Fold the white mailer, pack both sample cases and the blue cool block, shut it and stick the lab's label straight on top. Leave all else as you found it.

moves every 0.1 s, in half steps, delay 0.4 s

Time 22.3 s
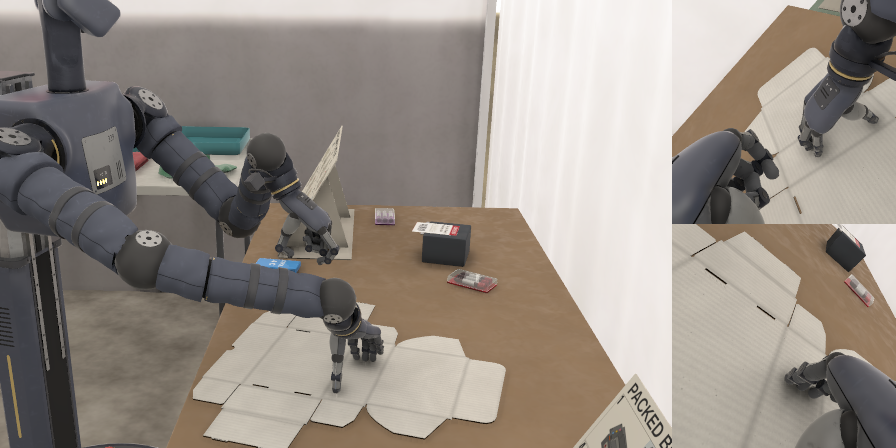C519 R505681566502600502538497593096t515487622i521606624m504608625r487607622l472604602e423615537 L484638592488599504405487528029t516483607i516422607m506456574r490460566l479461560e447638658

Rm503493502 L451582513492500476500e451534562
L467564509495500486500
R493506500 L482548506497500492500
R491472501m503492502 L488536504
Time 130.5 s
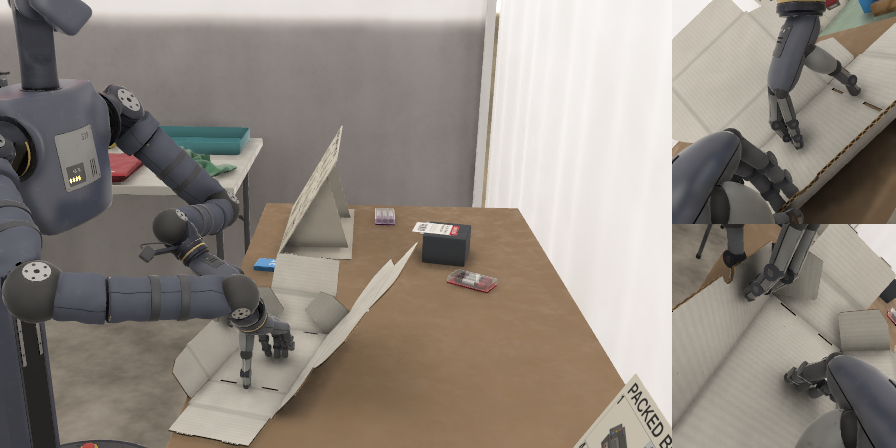C519 R464681568502600501532498595096t516492623i521606624m504607625r487607622l472604602e385622519 L445672600519598490414521547004t515463624i521441626m504447625r488449622l472447609e430646695

Lt502478490r500505498
Rm501502501 Lm501513494
hold
Rm501502502 Lr501502499
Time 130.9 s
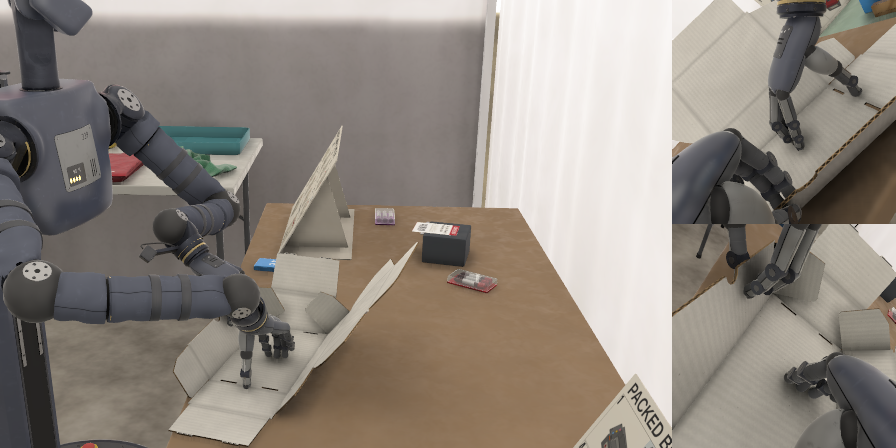C519 R464681568502600501532498595096t516492623i521606624m504607625r487607622l472604602e385622519 L445672600519598490414522547000t516459623i520445624m504447626r488450622l472448609e431646695

hold
L502504499
L508504497502500506500
L514504495504500509500
L521504492507500513500r500503498
L527504490508500514500
Rt497500500 L530508491508500514500
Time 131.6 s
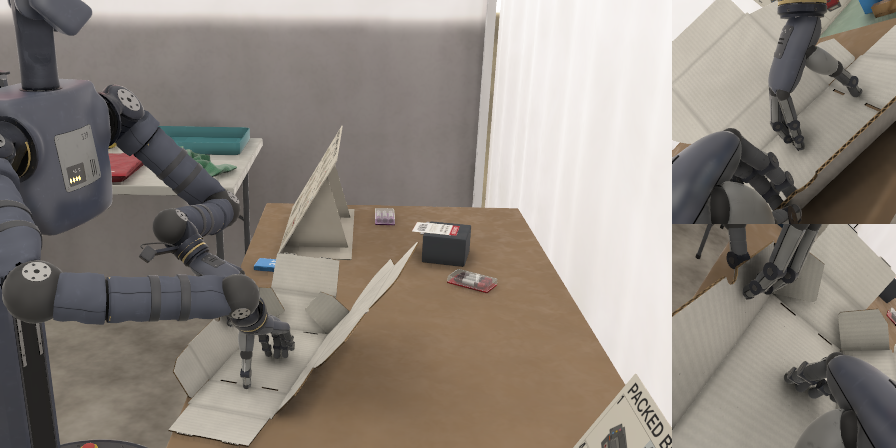C519 R464681568502600501532498595096t516492623i521606624m504607625r487607622l472604602e385622519 L445672600520598490415522547000t516460623i522445625m503447626r488451622l472449609e431646695

L532510489509500516500
Rm501501500 L527512490509500513500
L521512492507498510500
L514514495
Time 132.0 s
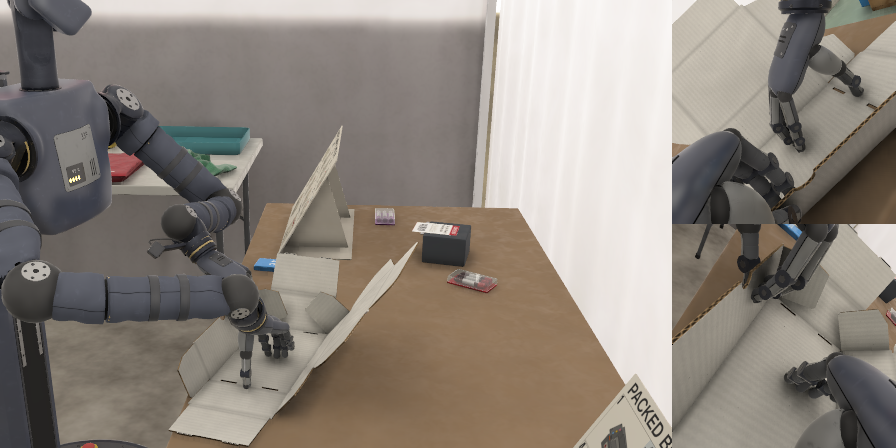C519 R464681568502600501532498595096t516492623i521606624m504607626r487607622l472604602e385622519 L448671599514599492414516548000t516460623i522446625m504449625r488452621l472449609e433644693

L508514497502500503500
hold
hold
Rt498501499m502502501
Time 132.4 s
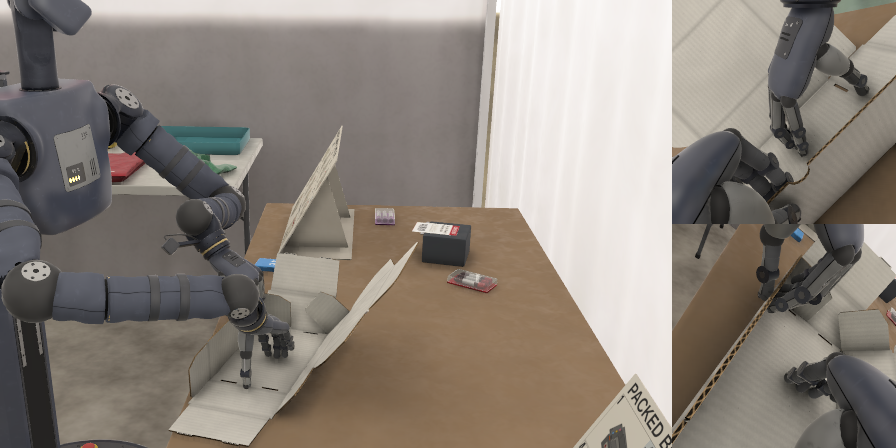C519 R464681568502600501532498595096t515492623i521606624m503606625r487607622l472604602e385622519 L452671597506600497413506549000t516459623i522446625m504449625r487452621l472449609e435642689

L504512499
Lt501479491i498510495
Rt498501500
Rm502501502
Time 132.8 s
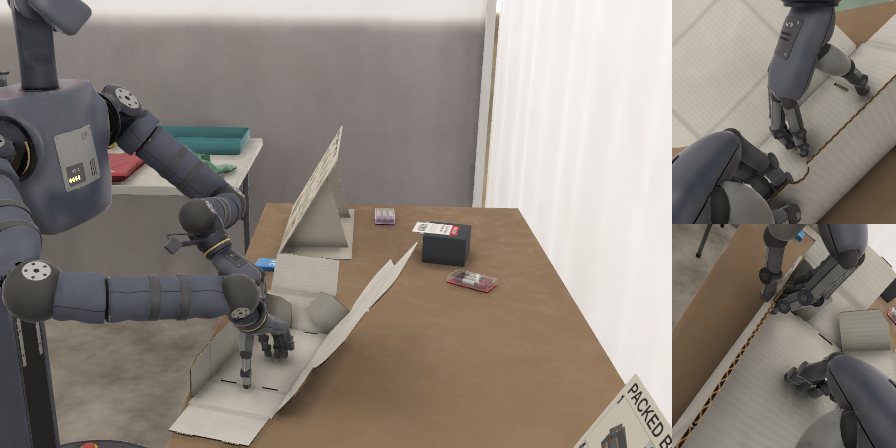C519 R463681569502600501532498595096t515492623i521606624m503606625r487607622l472604602e385622519 L453671597504600498413504549000t516459623i522446625m504449625r487452621l472449609e435641689

hold
Rt499500501m502500502
hold
Rm502500501 Lm501511493
hold
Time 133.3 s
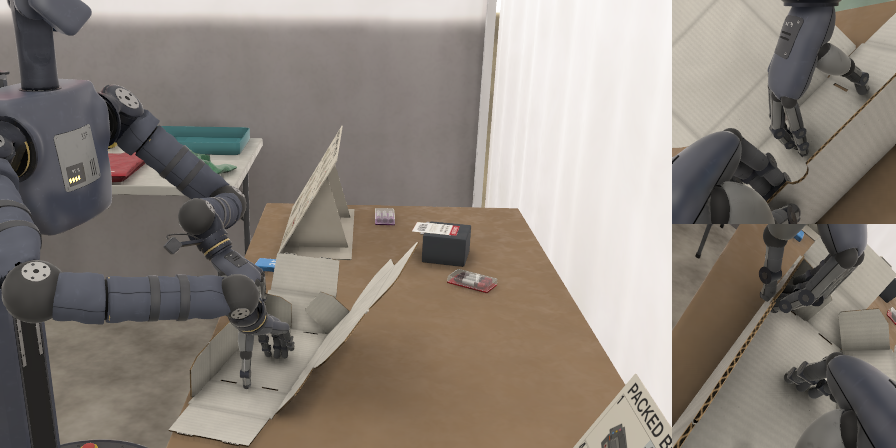C519 R464681568502600501532498595096t515492622i521606624m504607625r487607622l472604602e385622519 L453671597504600498413504549000t515459623i520446624m504449625r487451621l472449609e435641689

hold
hold
hold
Lt501479491m504512493
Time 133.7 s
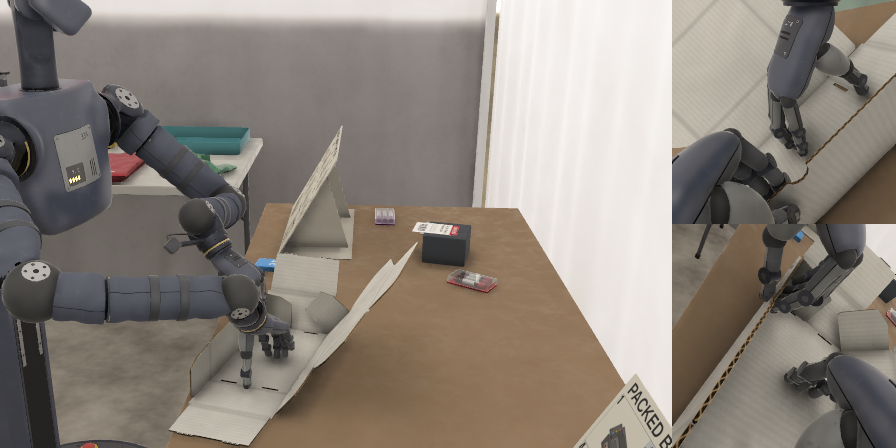C519 R464681568502600501532498595096t515492623i521606624m504607626r487607622l472604602e385622519 L453671597504600498413504549000t515459623i520446624m502450625r487451621l472449609e435641689

Rm502500500
hold
hold
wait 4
R495500496m502500502
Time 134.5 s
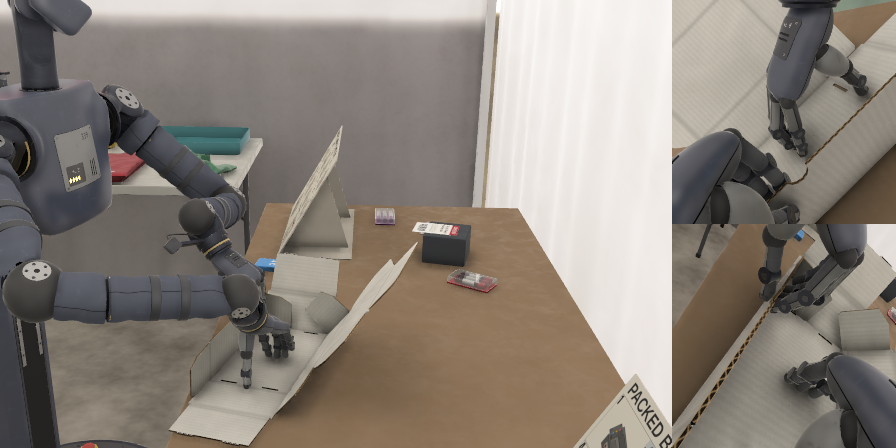C519 R464681568502600501532498595096t515492623i521606624m504607625r487607622l472604602e385622519 L453671597504600498413504549000t514459623i520446624m501450625r487451621l472449609e435641689

R495470496e502476489
R497430490498502501500t500498500
R495406479500506500500t500497500m499499499 L504510502
R485410452504518499500t501497500m498500499
R479422429508528497500t501498500 L503510500t500479491m504513492r501502500
R474430415508534497500
R476434419508532497500
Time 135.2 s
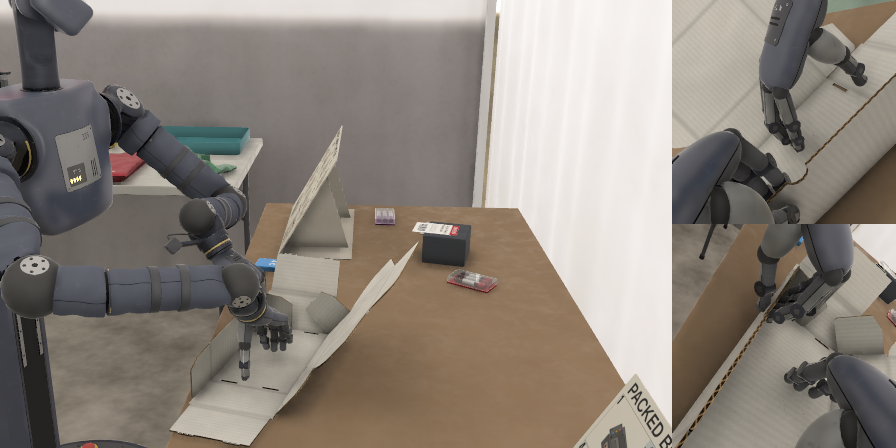C519 R463674568501600500532500595096t514491623i521606624m506607626r487607622l472604602e384618517 L453671597503600498413504549000t514460623i520446624m502450625r487452621l472449609e435641689

R482444434508526497500e443466469
R486460453506520498500
R492480476
R499496491
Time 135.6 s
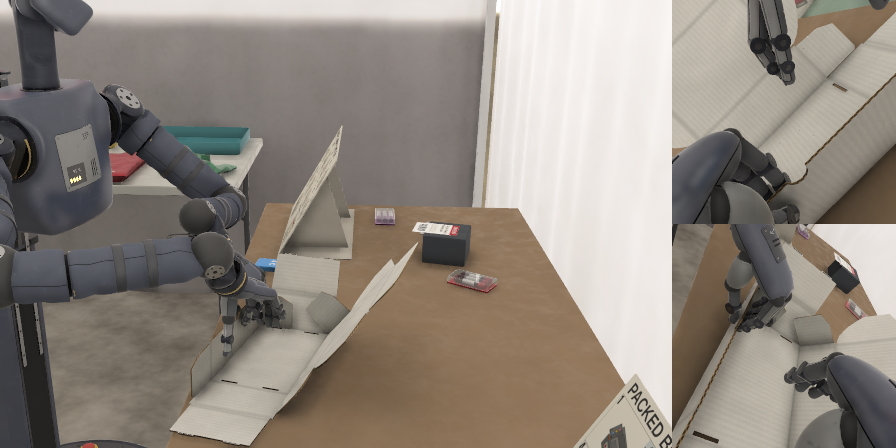C519 R458656554503600503548495587096t515488623i521606624m504606626r487607622l472604602e373610507 L453671597504600498413504549000t514459623i520446624m502450625r487451622l472449609e435641689

hold
hold
hold
hold
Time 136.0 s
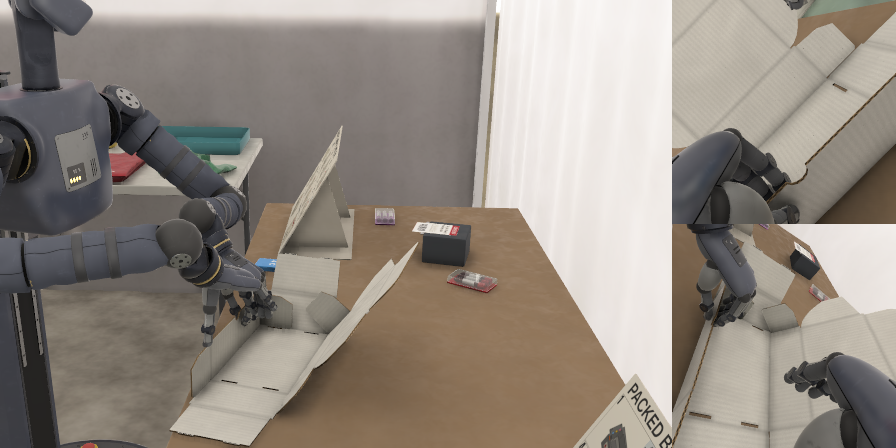C519 R455647544506600507561491579096t515488623i521606624m504607626r487607622l472604602e363605502 L453671597504600498413504549000t514459623i520446624m502450625r488451622l472449609e435641689

R504504499
hold
Li501509496m504514491
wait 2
Rt505503501i500502499
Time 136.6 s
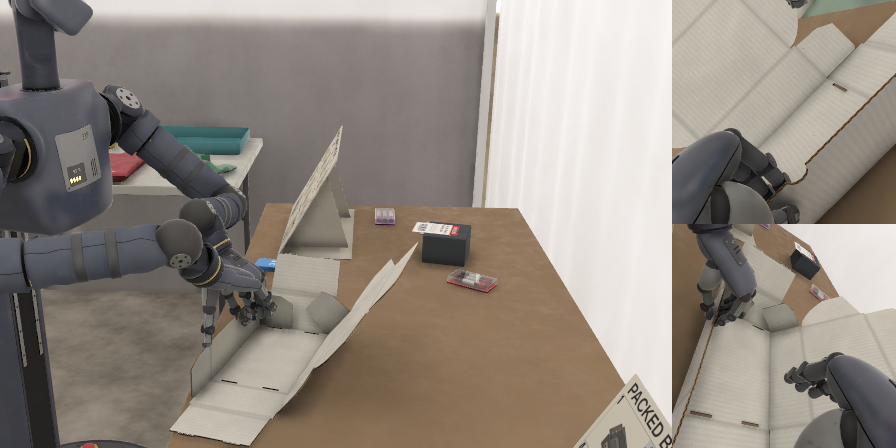C519 R455647544506600507561491579096t515488623i521606624m504607626r487607622l472604602e364605503 L453671597504600498413504549000t514459623i520446624m502450625r488451622l472449609e435641689

Rt532522502i501510496m500508499r500503499l499501500
Rt555552490i503525486m500519495r499512496l497504497
Rt553579470i504531478m500533487r497525488l494507495
Rt519589454i504527477m500536480r496530482l491515487
Rt486569460i503517483m500521487r497520486l491516485
Rt476538478i502508491m500511491r498510491l493511489
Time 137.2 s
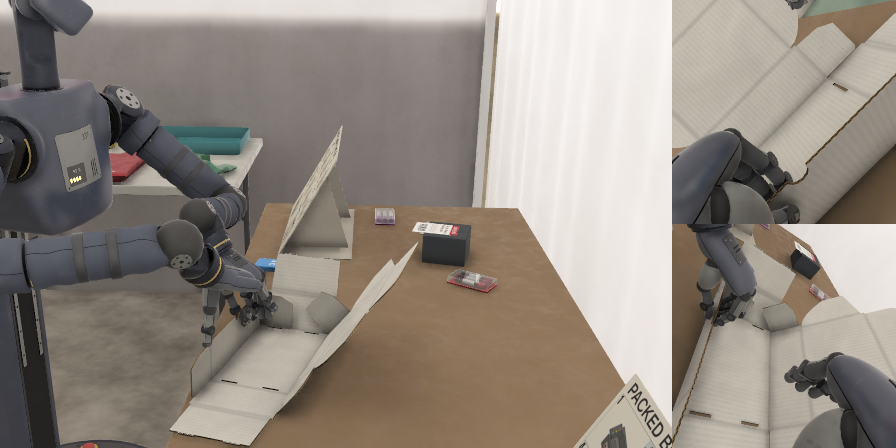C519 R455647544506600507560491579096t525493625i522609623m504608625r487607621l472604602e364605503 L453671597504600498413504549000t514460623i521446624m503450625r488452622l472449609e435641689

Rm500506494r499506493
Rt493504498r499505494l498504496
R494506485500502500500l499505494
R482514461498506501500
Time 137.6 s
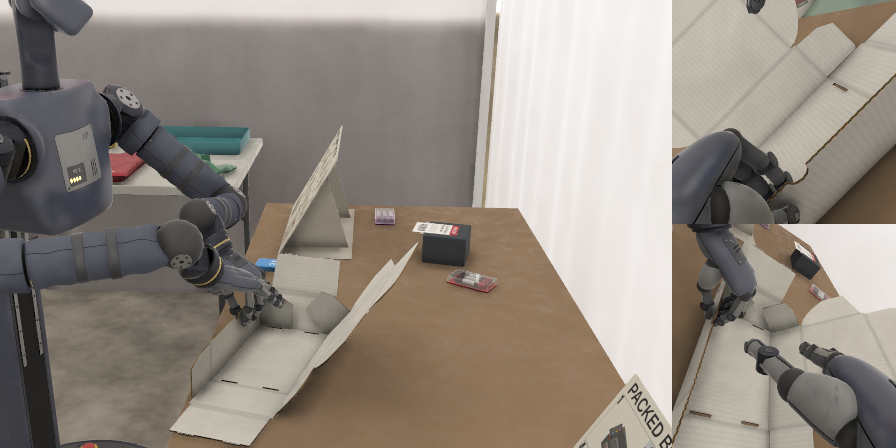C519 R455647544506600507560491579040t573589582i526640601m504647608r484638605l464615594e364605503 L453671597504600498413504549000t514460623i521446624m503450625r488452622l472449609e435641689

R468522435498508501500
R455528414498510504500
R449532401498512504500
R446534398497512502500
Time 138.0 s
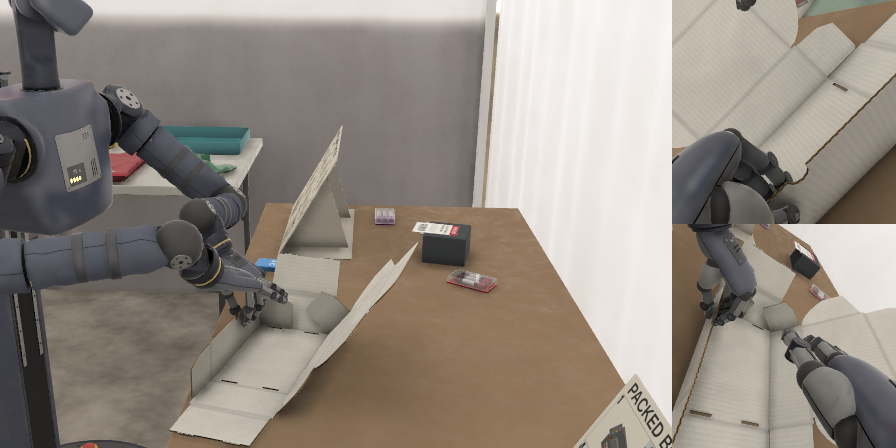C519 R455648543506600507561491579030t555603575i527644597m504653602r482644598l461620589e363605502 L453671597504600498413504549000t514460623i521446624m503450625r488452622l472449609e435641689

R462538406495510504500
R488546422496508505500
R529554445496504505500e545518507
R569564465496500505500
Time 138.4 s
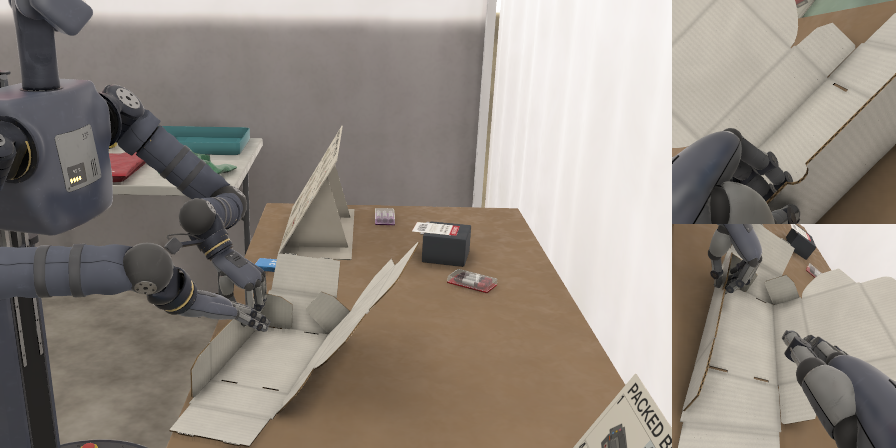C519 R446653526504600505567493574030t555603575i527644597m504653602r482644597l461620588e352604500 L453671597504600498413504549000t514460623i521446624m503450625r488452622l472449609e435641689

R592568478494498505500
R598570482494496505500
R589562483495496504500
R571550489495498504500
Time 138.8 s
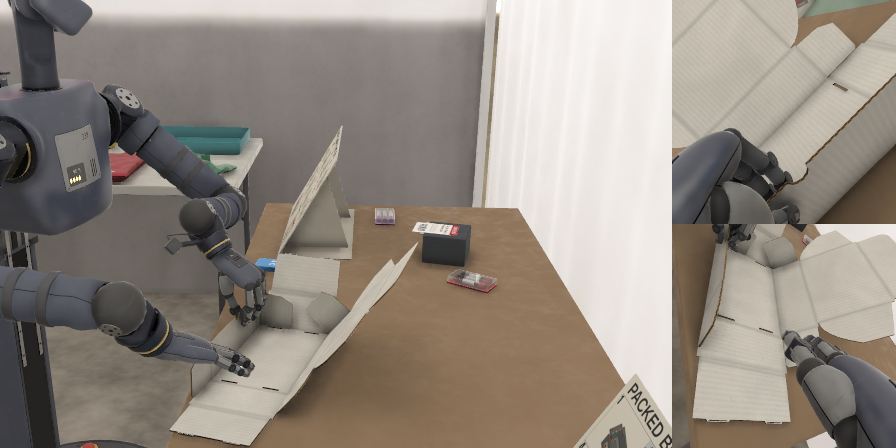C519 R442661510503600503571496570030t555603575i527644597m504653602r482644597l461620588e350605500 L453671597504600498413504549000t514460623i521446624m503450625r488452622l472449609e435641689

R547534493
R522516496
L503510500
hold
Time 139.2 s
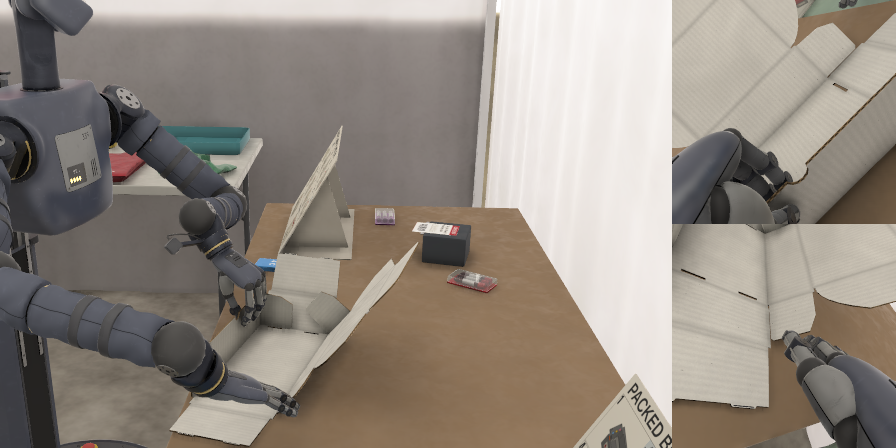C519 R462676504499600500569501572030t555603575i527644597m504653602r482644597l461621588e375613510 L453671597504600498413504549000t514460623i521446624m503450625r488452622l472449609e435641689

hold
R505508511498498501500 Lt501480492r500502498
R509516523498496501500
R510522537498496501500
